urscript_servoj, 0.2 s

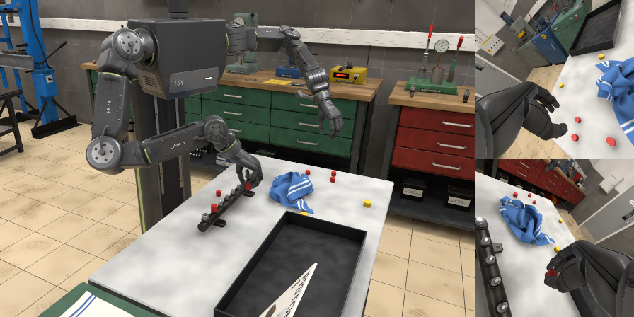R joints 20 29 -49 120 30 -71 9, 399 -23 108, 0 -1 -100, 64 76 0, 10, tips 13 28 105, 20 49 106, 5 52 106, -8 34 50, -18 34 45. L joints 100 95 -125 125 56 -35 29, 404 362 173, 0 0 -100, -97 26 0, 30, tips 13 -18 104, 18 -61 105, 4 -61 105, -10 -61 102, -23 -62 92. Torso joints 816. Base. Camera 1074 -710 603, -66 63 -40, 69 73 1
servoj([0.3446, 0.5118, -0.8581, 2.0948, 0.5207, -1.2384, 0.1564]) # right
rq_move(224) # right
set_thumb([0.013, 0.028, 0.105]) # right
set_index([0.020, 0.049, 0.106]) # right
set_middle([0.005, 0.052, 0.106]) # right
set_ring([-0.008, 0.034, 0.050]) # right
set_little([-0.018, 0.034, 0.045]) # right
servoj([1.7467, 1.6665, -2.1894, 2.1733, 0.9800, -0.6161, 0.4994]) # left
rq_move(160) # left
set_thumb([0.013, -0.018, 0.104]) # left
set_index([0.018, -0.061, 0.105]) # left
set_middle([0.004, -0.061, 0.105]) # left
set_ring([-0.010, -0.061, 0.102]) # left
set_little([-0.023, -0.062, 0.092]) # left
set_torso([0.816])
set_base([0.000, 0.000, 0.0000])

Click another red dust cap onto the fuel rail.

servoj([0.2591, 0.7022, -0.8345, 2.2431, 0.5613, -1.1777, 0.1898]) # right
rq_move(255) # right
set_thumb([0.014, 0.037, 0.102]) # right
set_index([0.019, 0.045, 0.104]) # right
set_middle([0.005, 0.046, 0.104]) # right
set_ring([-0.008, 0.035, 0.048]) # right
set_little([-0.018, 0.034, 0.044]) # right
servoj([1.7471, 1.6674, -2.1889, 2.1733, 0.9807, -0.6165, 0.4981]) # left
set_base([0.000, 0.000, -0.0001])
